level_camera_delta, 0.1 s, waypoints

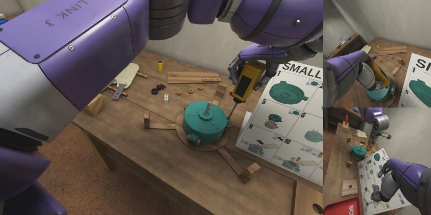R 477 168 55, 0 100 0, -34 0 94, 16, tips 17 25 106, 17 69 108, 6 44 74, -10 40 66. L 237 264 349, 5 100 6, 61 2 -79, 36, tips 15 -19 125, 20 -71 126, 4 -70 125, -12 -66 122. Base. Head 32 47. Camera 489, 0 73 68, 100 0 0

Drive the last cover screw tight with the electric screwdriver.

R500500500501500500501t501499501i500501501m500500499r500500500 L501506499499520500485t500473493i500517496m500507498r501503499 B500500500 E499500
